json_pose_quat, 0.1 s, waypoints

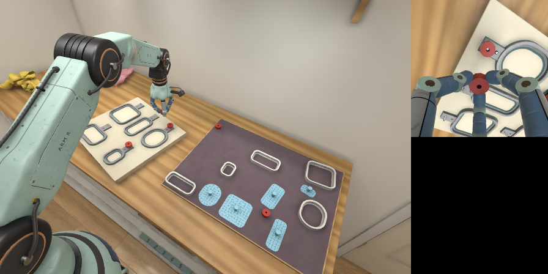R 621 199 931, -1 0 -100, -98 20 1, 21, tips 0 -18 146, 15 9 146, -17 10 146. Base. Camera 78 -337 1551, 60 34 -72, 53 -85 4
{"arm": {"position": [0.621, 0.199, 0.931], "rotation": [0.002, 0.631, -0.776, -0.003], "gripper": 0.021, "thumb": [0.000, -0.018, 0.146], "index": [0.015, 0.009, 0.146], "middle": [-0.017, 0.010, 0.146]}, "base": [0.000, 0.000, 0.000]}

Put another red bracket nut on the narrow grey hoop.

{"arm": {"position": [0.629, 0.254, 0.918], "rotation": [-0.001, 0.698, -0.716, -0.006], "gripper": 0.006, "thumb": [0.000, -0.008, 0.141], "index": [0.002, 0.002, 0.139], "middle": [-0.002, 0.001, 0.138]}}
